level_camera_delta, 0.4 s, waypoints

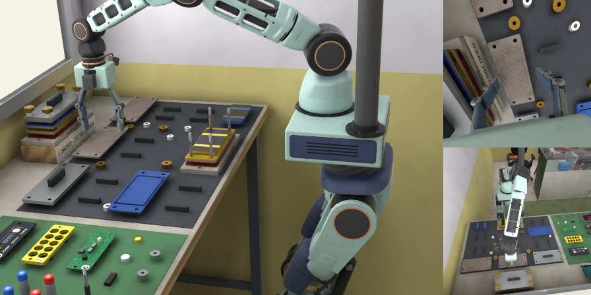R -367 713 1758, 1 100 0, 97 -1 -26, 95. Base. Camera 776, -2 41 91, 100 5 0

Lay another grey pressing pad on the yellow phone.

R492501502500500501500 B500500500
